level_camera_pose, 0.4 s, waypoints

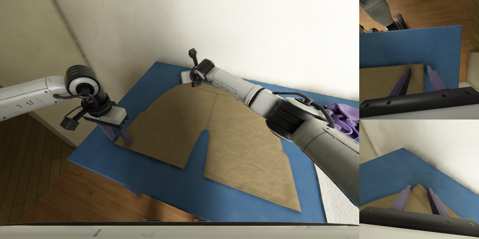R 40 450 625, -19 68 71, 96 -1 27, 56. L -228 457 270, 0 100 0, -96 0 28, 55. Base. Head 0 52. Camera 471, 0 78 62, 100 0 0
R510613406481568571596499527056 L443614318500600500404500528055 B500500500 E500500

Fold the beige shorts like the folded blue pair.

R510614406480568571596500527056 L443616318500600500404500528055
